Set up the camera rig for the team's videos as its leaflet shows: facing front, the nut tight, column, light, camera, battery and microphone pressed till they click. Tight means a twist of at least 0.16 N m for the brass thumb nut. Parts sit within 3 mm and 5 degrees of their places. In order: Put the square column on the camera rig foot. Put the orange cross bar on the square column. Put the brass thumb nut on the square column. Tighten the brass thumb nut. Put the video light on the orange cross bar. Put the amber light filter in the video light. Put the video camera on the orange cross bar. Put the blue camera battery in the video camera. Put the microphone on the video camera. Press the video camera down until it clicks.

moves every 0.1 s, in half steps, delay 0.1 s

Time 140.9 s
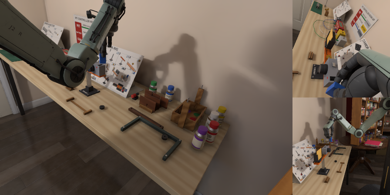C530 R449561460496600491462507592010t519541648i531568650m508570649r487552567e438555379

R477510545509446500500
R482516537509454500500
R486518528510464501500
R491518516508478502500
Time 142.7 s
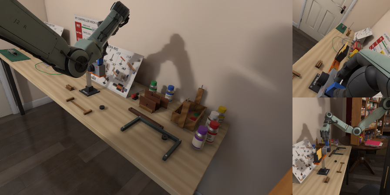C530 R443566472496600501425496567010t519540648i531568650m508570649r487552567e439549385

R500508500
R500510500
R500510500
R499510498
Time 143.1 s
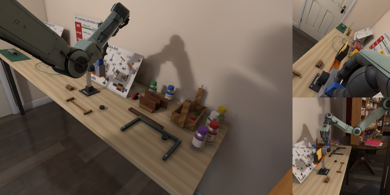C530 R443568472496600501425496567010t519540648i531568650m508570649r487552567e439549385

R499510498
R500510500
R500510500
R500512500
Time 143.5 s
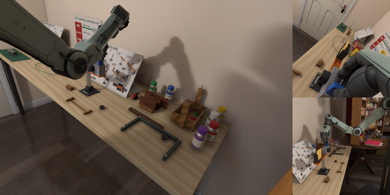C530 R443570472496600501425496566010t519540648i531568650m508570649r487552567e439550384

R500512500
R500510500t501519494i498488496
R500512500
R500514500
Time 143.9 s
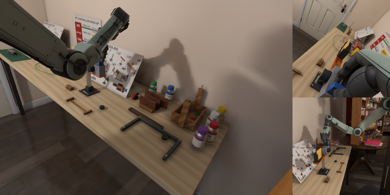C530 R443572472496600501425496567010t519540648i531568650m508570649r487552567e439551384

R500518500
R500496500
hold
hold
